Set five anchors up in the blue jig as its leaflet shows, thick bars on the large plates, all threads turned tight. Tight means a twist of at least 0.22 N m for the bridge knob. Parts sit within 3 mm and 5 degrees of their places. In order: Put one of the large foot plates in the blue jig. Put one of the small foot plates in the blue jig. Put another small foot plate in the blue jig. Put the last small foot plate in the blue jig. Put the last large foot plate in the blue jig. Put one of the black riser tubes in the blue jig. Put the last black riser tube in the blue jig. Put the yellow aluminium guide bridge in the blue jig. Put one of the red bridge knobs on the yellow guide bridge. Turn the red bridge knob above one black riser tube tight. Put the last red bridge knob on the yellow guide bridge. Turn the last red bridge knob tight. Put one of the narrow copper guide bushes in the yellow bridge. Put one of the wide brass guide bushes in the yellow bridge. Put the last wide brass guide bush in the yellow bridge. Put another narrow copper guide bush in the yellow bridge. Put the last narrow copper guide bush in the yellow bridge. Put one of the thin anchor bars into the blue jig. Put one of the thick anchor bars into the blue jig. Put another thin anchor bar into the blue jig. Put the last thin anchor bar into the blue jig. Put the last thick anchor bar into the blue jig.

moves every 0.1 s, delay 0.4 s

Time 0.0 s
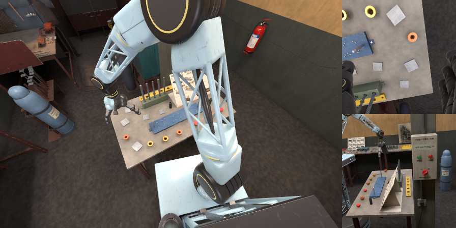C555 R429656360500600500402500481152t500408676i530590678m500590678r470590678e507512318

hold
R501501498t500503500i500497500m500497500r500497500
R502504495500501500500t500507500i500493500m500493500r500493500
R503507494500502500500t500510500i500490500m500490500r500490500
R503509493500503500500t500511500i500489500m500489500r500489500
R503513492500505500500t500509499i500490499m500490499r500490499
R503516491500506500500t500508499i500489499m500489499r500489499
R503519490500507500500t500506500i500489500m500489500r500489500
R505521489500509500500t500506500i500489500m500489500r500489500
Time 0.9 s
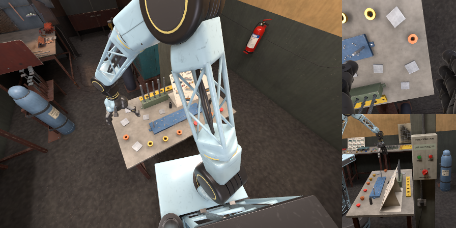C555 R430658358500600500401500483142t500416677i530581679m500581679r470581679e507512318

R505523488500510500500t500507500i500489500m500489500r500489500
R504523488500511500500t500508500i500489500m500489500r500489500
R505524488500512500500t500509499i500489500m500489500r500489500
R505524488500512500500t500509499i500488500m500488500r500488500
R505524488500512500500t500510500i500488500m500488500r500488500
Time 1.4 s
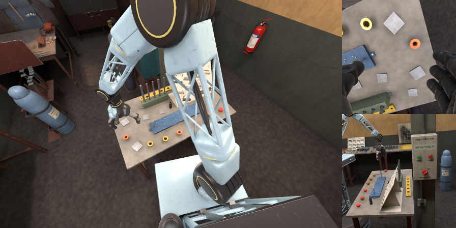C555 R432668353500600500400500497115t500426676i530565678m500565678r470565678e503514318

R504524489500513501500t500510500i500488500m500488500r500488500
R504525489500513500500t500511500i500488500m500488500r500488500
R505524489500512500500t500510500i500488500m500488500r500488500
R504524489500512500500t500510500i500490500m500490500r500490500
R505525489500512500500t500510500i500495500m500495500r500495500
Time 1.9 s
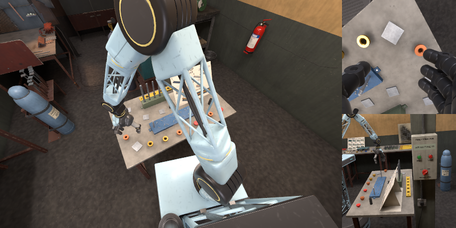C555 R434681346501600500402501520086t500438676i530548678m500548678r470548678e495517318

R504525490500512500500t500512500i500496500m500496500r500496500
R504525490500511500500t500512500i500498500m500498500r500498500
R503523491501510500500t500508500i500499500m500499500r500499500
R503522492501509501500t500506499i500496499m500496499r500496499
R502520494500508501500t500501500i500499500m500499500r500499500
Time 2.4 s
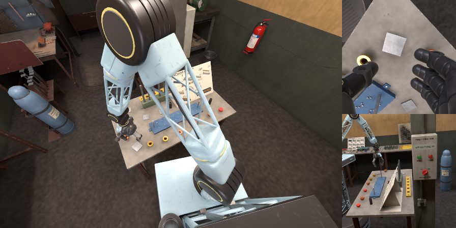C555 R436694341500600500409501542059t500452676i530534678m500534678r470534678e485522318

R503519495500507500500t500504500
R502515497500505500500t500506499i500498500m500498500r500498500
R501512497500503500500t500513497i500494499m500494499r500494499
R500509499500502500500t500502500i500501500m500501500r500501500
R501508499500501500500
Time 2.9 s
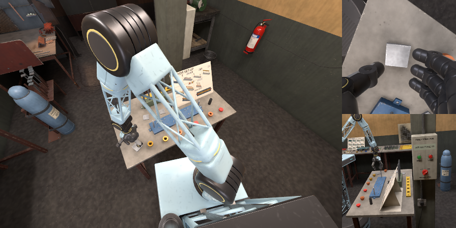C555 R437707337500600500418500557046t500462676i530531678m500531678r470531678e475529318

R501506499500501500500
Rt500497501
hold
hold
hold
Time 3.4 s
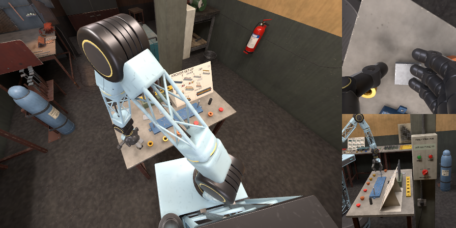C555 R438713335500600500421500561040t500467675i530531678m500531678r470531678e471534319

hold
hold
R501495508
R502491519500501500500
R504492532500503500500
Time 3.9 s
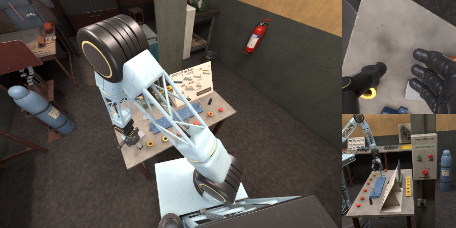C555 R438713335500600500421500562043t500466676i530532678m500532678r470532678e470534319

R506496540500504500500
R506500542500504501500
R505502540500504501500
R504506530
R503508518
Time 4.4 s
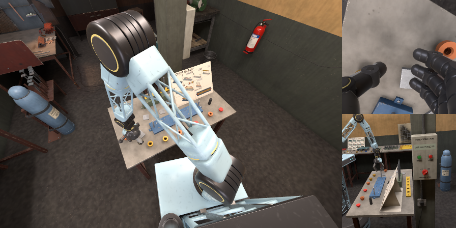C555 R439710345500600500423500564043t500466676i530532678m500532678r470532678e474533323

R501506508
hold
hold
R500500500
hold
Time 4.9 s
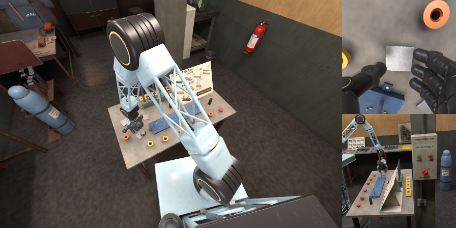C555 R442713361500600500426500567043t500466676i530532678m500532678r470532678e479537334

R499504498
R498510497
R499515498
R500516499
R500514500
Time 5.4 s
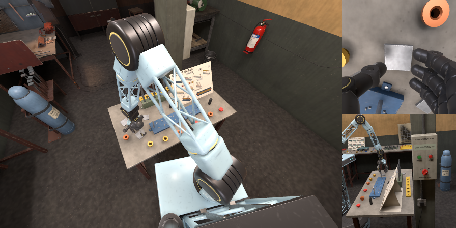C555 R441713362500600500426500567043t500466676i530532678m500532678r470532678e479538335

R500511499
R500506499
Rr500501501
Ri500501501m500502501
Rr500502501
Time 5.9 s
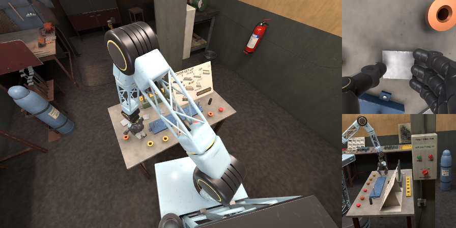C555 R441720361500600500426500567043t500465676i530532678m500531677r470532677e475543337

Rt500502500i500500501m500500501r500500501
R500503499t500505500i500496501m500496501r500496501
R500500499t500508500i500492500m500493500r500492500
R500500499t500511500i500490500m500490500r500490500
R501500499t500505499i500497499m500498499r500497499
Rt500508498i500496499m500497499r500496499
Rt500512496i500495498m500495498r500495498
Rt500511496i500494498r500494498
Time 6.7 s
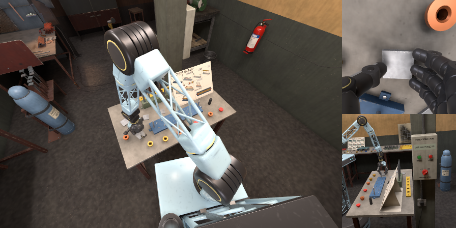C555 R441719361499600501426499567039t500468676i530530678m500530678r470530678e475542336

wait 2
R501489503500501499500
R503477509500503499500
R508470523500507500500
R514468538500511500500
R519468549500514500500
R524468551500516500500
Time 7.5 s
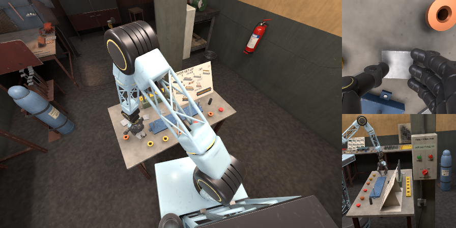C555 R441718361500600500426500568035t500470676i530528678m500528678r470528678e475541336

R531471549500516500500
R538477545500514500500
R547489532500508500500
R554500519
R560510506
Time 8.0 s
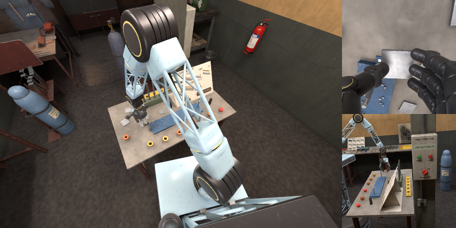C555 R449701381500600501442500582035t500470676i530528678m500528678r470528678e489533338

R562516499
R558519494
R550519492
R534520493
R518519496
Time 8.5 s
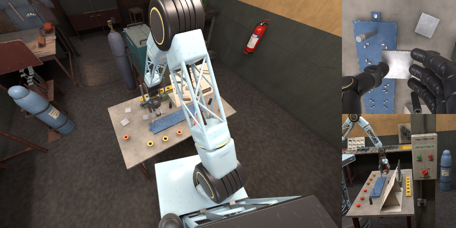C555 R476698395500600500453500589035t500470676i530528678m500528678r470528678e506529345

R506511499
R501503499
hold
hold
R500504501500501500500
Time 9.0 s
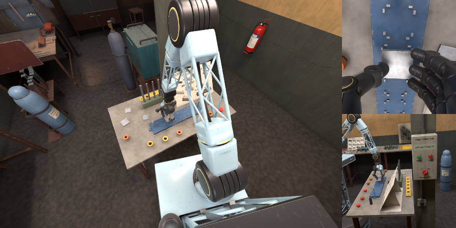C555 R497708392500600500453499588035t500470676i530528678m500528678r470528678e515533352

R500508501500502500500
R500508500
R500505500
R501504500
R501505500
